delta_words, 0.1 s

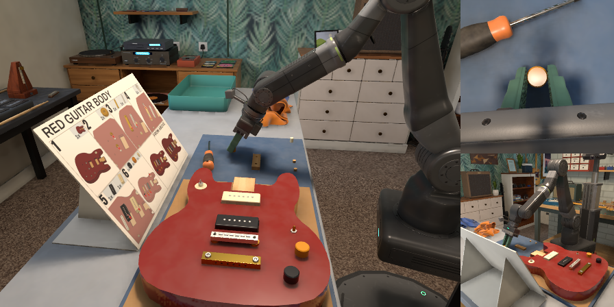R 7 428 862, -45 89 11, 25 0 97, 24. Camera 471, 0 47 88, 100 0 0

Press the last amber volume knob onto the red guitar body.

R right 3 up 38 near 8 ccw 1 close 24
